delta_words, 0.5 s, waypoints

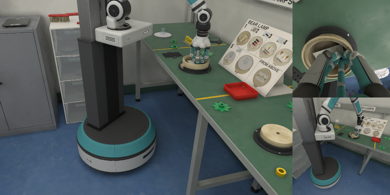R 307 533 1313, 0 100 0, -86 0 -51, 9, tips 0 -13 147, 12 -4 147, 8 10 147, -7 10 147, -12 -4 147. Base. Camera 1387, 1 51 86, 100 -2 0

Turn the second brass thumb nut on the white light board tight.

R right 0 ccw 59 close 1t500501499i500500499m499500500r500500499l500500499 B500500500
